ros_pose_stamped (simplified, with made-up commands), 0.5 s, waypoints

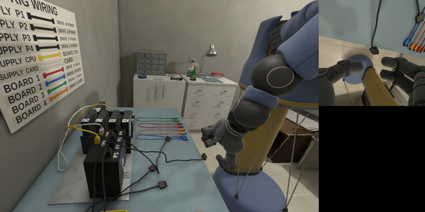R 368 -633 858, -46 5 -89, -85 -30 42, 36, tips 0 -30 159, 15 28 160, -15 29 160. Base. Camera 787 -902 1231, -91 9 -41, 7 100 7
pose: {position: {x: 0.3684, y: -0.6328, z: 0.8579}, orientation: {x: 0.780, y: -0.578, z: -0.207, w: 0.119}}
gripper: {position: 0.0360}
thumb: {thumb_x: 0.0000, thumb_y: -0.0300, thumb_z: 0.1589}
index: {index_x: 0.0152, index_y: 0.0282, index_z: 0.1602}
middle: {middle_x: -0.0152, middle_y: 0.0288, middle_z: 0.1604}
base: {forward: 0.0000, left: 0.0000, turn_left: 0.000}

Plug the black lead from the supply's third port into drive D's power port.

pose: {position: {x: 0.3712, y: -0.6357, z: 0.8495}, orientation: {x: 0.881, y: -0.367, z: -0.199, w: 0.224}}
gripper: {position: 0.0362}
index: {index_x: 0.0152, index_y: 0.0281, index_z: 0.1603}
middle: {middle_x: -0.0152, middle_y: 0.0291, middle_z: 0.1605}
